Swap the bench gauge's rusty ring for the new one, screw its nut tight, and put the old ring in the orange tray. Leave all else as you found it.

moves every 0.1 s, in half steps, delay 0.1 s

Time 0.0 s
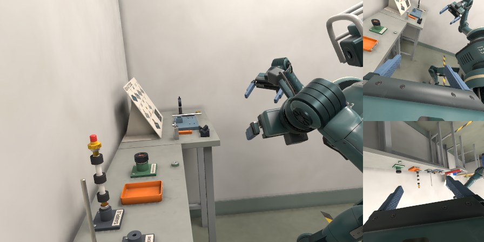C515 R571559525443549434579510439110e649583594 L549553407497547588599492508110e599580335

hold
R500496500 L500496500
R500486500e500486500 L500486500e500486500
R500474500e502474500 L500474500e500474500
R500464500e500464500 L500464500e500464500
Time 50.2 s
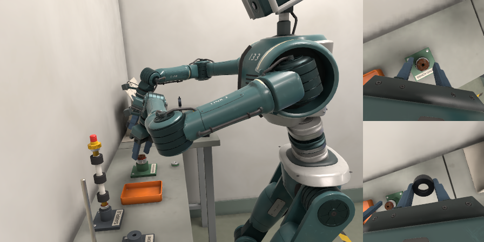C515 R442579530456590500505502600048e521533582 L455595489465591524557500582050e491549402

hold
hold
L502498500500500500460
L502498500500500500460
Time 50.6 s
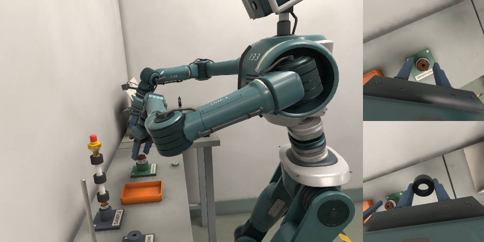C515 R442579530456590500505502600048e521533582 L455595489465591524557500582050e491549402

L500500500500500500460
L498500500500500500460
hold
L500500500
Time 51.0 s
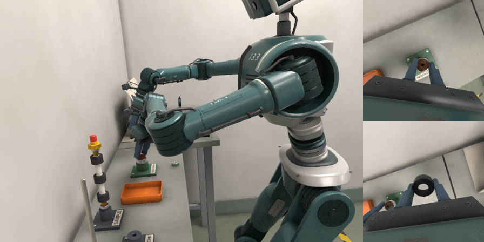C515 R442579530456590500505502600048e521533582 L455595489465591524557500582029e491549402

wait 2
L500486496
L501474486500496500500
L504476458500490500500
L511486432500486500500
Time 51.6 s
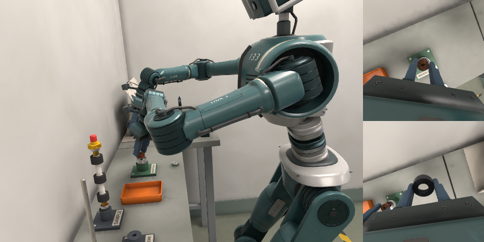C515 R442579530456590500505502600048e521533582 L455591487465591523555500584029e491548401

L512492413500484500500
L513498405500482500500
L513506403498482498500
L513512405498482498500
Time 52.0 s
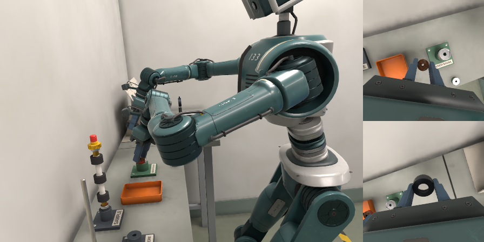C515 R442579530456590500505502600048e521533582 L458591464462591518542500591029e497547381

L512518413500482500500
L512522424500484500500
L509520446498490500500e526496459
L504514466498494500500
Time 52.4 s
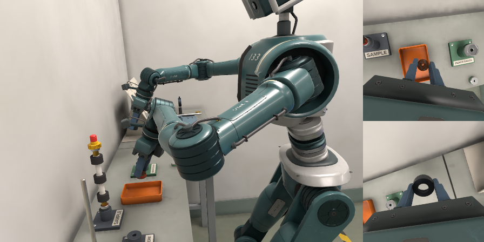C515 R442579530456590500505502600048e521533582 L461594449460591514532500595029e503548370

L501506486500496500500
hold
hold
L500500500
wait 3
L500514498
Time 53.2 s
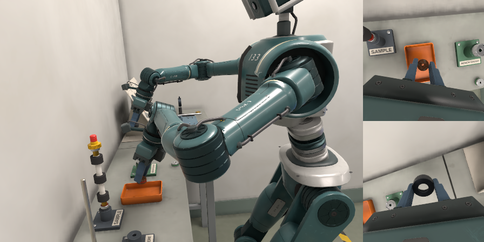C515 R442579530456590501505502600048e521533582 L461596446460591513530500595029e506547367

L500528498
L500538498
L500540500
L500534498
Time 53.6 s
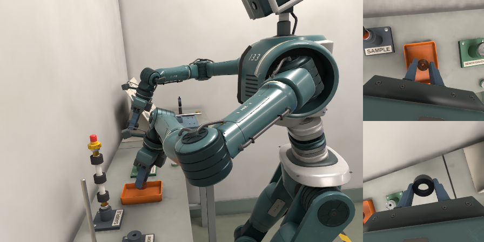C515 R442579530456590500505502600048e521533582 L461601445460591513530500595028e506550367

L500522500
hold
L502502500
hold
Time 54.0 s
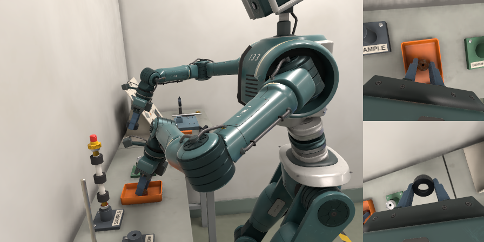C515 R442579530456590500505502600048e521533582 L461607445460591513530500595028e507552367

hold
L500500500500500500511
hold
hold
hold
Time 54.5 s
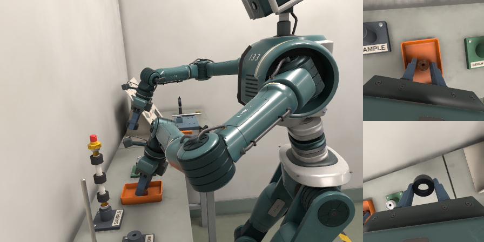C515 R442579530456590500505502600048e521533582 L461607445459591513530500595039e507552367

hold
L500500500
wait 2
L500484500
L502464504500502500500
L513448521500508500500
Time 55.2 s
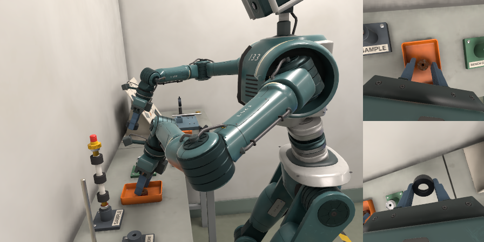C515 R442579530456590501505502600048e521533582 L461604445459590513530500595039e507552367

L524442541500516500504
L539458568500524500500e468484536
L548480586500526500505e463498554
L553492593500526500500
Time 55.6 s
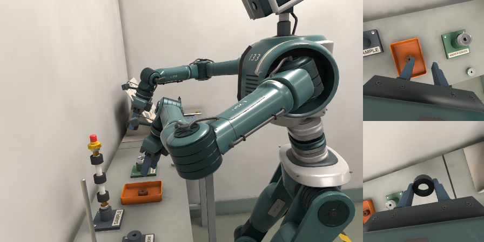C515 R442579530456590501505502600048e521533582 L467594457461590519543500590046e503548371

L555498593500528500504
L553502593500528500500
L553504593500526500500
L552504587500526500500
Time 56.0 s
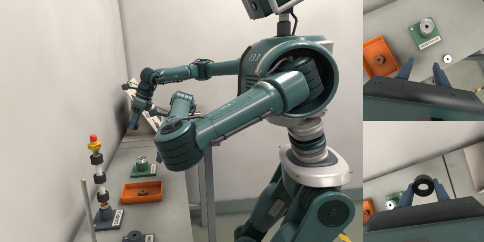C515 R442579530456590501505502600048e521533582 L479594478466591526561500579050e495551387

L546504578502524500500
L533504558502516500500
L522504535500510500500
L511502517
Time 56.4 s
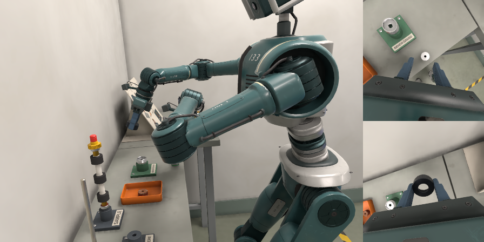C515 R442579530456590501505502600048e521533582 L488595493470590531572500569050e492553402

hold
hold
hold
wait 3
L496510502
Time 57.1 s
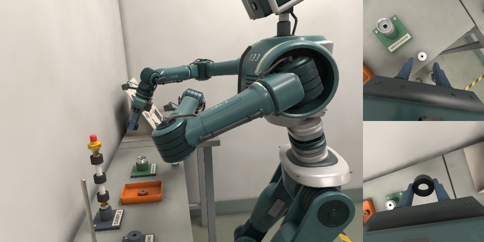C515 R442579530456590500505502600048e521533582 L489595495471590531573500568050e492554404

L492522506
L488534509e502506504
L485542511
L485540513
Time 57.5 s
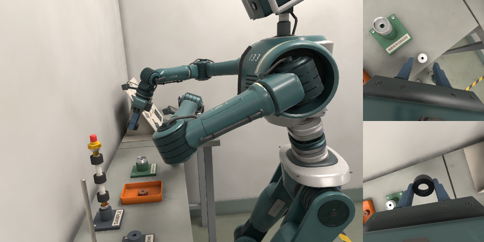C515 R442579530456590501505502600048e521533582 L487600496471590531573500568050e492555405

L487534511
L492522508
L496514504
L500508502
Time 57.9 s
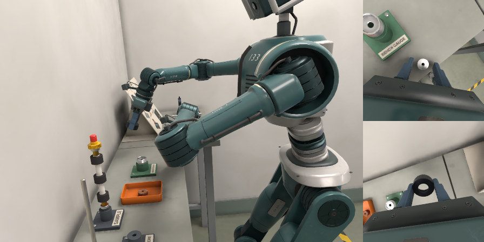C515 R442579530456590501505502600048e521533582 L484607498471590531573501568050e494558406

L500502502
hold
hold
L500500498500500500460
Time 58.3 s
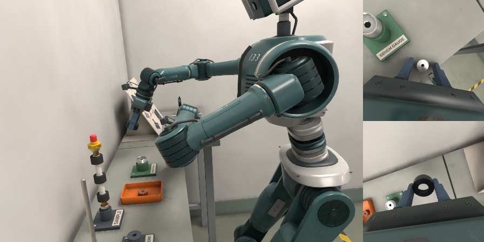C515 R442579530456590500505502600048e521533582 L484608499471590531573500568050e494558407

L500500498500502500460
L500500500500502500460
L500500500500500500461
hold
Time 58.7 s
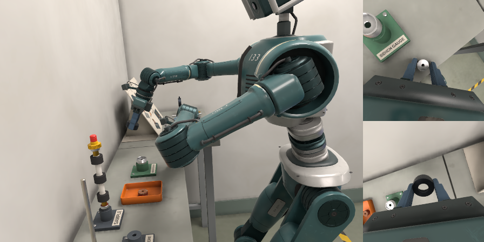C515 R442579530456590500505502600048e521533582 L484608498471590531574500568030e494558406

hold
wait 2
L498486500
L494468498500498500500
L484446495500492500500
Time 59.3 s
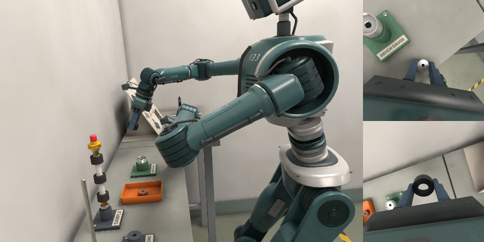C515 R442579530456590500505502600048e521533582 L484607498471590531574500568028e493558406

L474430493500488500500
L457428488500488500500
L439436481500486500500
L427462476500484500500
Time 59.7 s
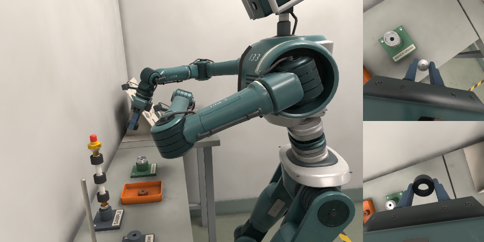C515 R442579530456590500505502600048e521533582 L478593497469590529568500573028e491551406

L421490474500486500500
L427508476500488500500
L443514483500490500500
L459514488500494502500
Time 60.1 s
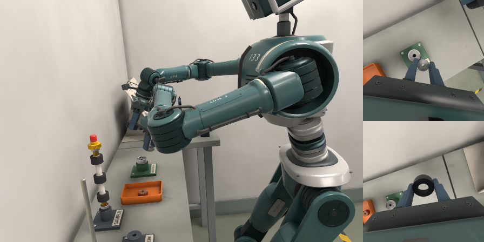C515 R442579530456590501505502600048e521533582 L462589491466591526560500580028e490548403

L472512491500496502500
L484508493
hold
hold
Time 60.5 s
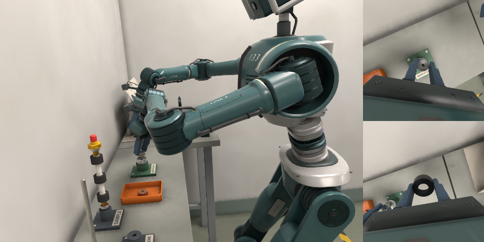C515 R442579530456590501505502600048e521533582 L455592489465590524557500582028e490548403

hold
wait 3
L502504500
L502510500
L500512500
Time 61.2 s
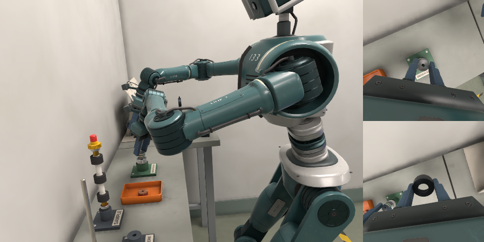C515 R442579530456590500505502600048e521533582 L455592489465590524557500582028e490548403

L500512500
L500510500
L500508500
hold
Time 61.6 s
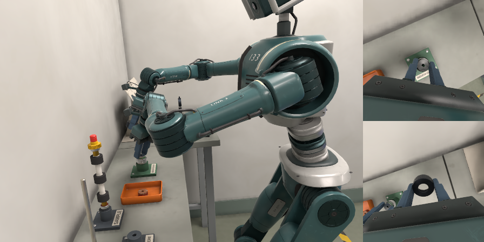C515 R442579530456590500505502600048e521533582 L455595489465590524557500582028e491550403

L502504500
hold
hold
hold
L500502500500500500513
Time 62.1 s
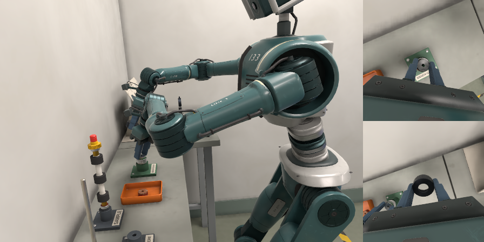C515 R442579530456590500505502600048e521533582 L455595489465590524557500582028e491550403

hold
hold
hold
hold
